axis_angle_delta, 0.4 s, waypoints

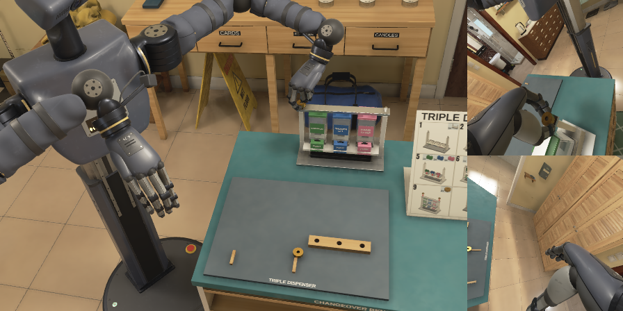R 484 -58 445, 0 0 -100, 100 0 0, 96, tips 15 -12 123, 21 106 124, 4 106 125, -13 107 122, -28 104 102. L 297 526 213, 1 0 -100, 3 100 0, 20, tips 17 -30 124, 24 -64 125, 6 -65 125, -10 -41 57, -22 -41 52. Base. Camera 1115 -275 1123, -60 39 -70, 63 77 -12

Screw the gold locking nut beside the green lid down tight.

right position: 0.0 0.0 0.0
left rotation: 0.01 0.01 -1.00 46.7; gripper: 0.5; thumb: -0.2 -1.1 -0.3; index: -0.1 0.7 -0.2; middle: -0.1 0.6 -0.3; ring: -0.1 -0.1 -0.1; little: 0.0 -0.1 -0.1
base: 0.0 0.0 0.0
